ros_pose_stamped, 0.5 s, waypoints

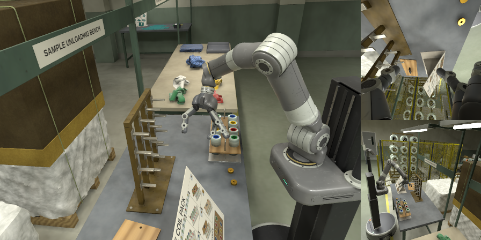R 455 -176 289, 29 44 -85, -89 45 -7, 93, tips 0 -65 176, 30 125 157, 0 51 178, -30 125 157. Base. Camera 591 766 902, -5 -87 -50, -99 9 -5
pose: {position: {x: 0.4548, y: -0.1763, z: 0.2887}, orientation: {x: -0.510, y: 0.815, z: 0.114, w: 0.250}}
gripper: {position: 0.0926}
thumb: {thumb_x: 0.0000, thumb_y: -0.0653, thumb_z: 0.1756}
index: {index_x: 0.0303, index_y: 0.1245, index_z: 0.1572}
middle: {middle_x: 0.0000, middle_y: 0.0506, middle_z: 0.1779}
ring: {ring_x: -0.0303, ring_y: 0.1246, ring_z: 0.1568}
base: {forward: 0.0000, left: 0.0000, turn_left: 0.000}

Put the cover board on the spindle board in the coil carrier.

pose: {position: {x: 0.5273, y: -0.0517, z: 0.3208}, orientation: {x: -0.783, y: 0.577, z: 0.067, w: 0.223}}
gripper: {position: 0.0551}
thumb: {thumb_x: 0.0000, thumb_y: -0.0474, thumb_z: 0.1757}
index: {index_x: 0.0303, index_y: 0.1247, index_z: 0.1573}
middle: {middle_x: 0.0000, middle_y: 0.0289, middle_z: 0.1780}
ring: {ring_x: -0.0303, ring_y: 0.1247, ring_z: 0.1567}
base: {forward: 0.0001, left: 0.0000, turn_left: 0.000}
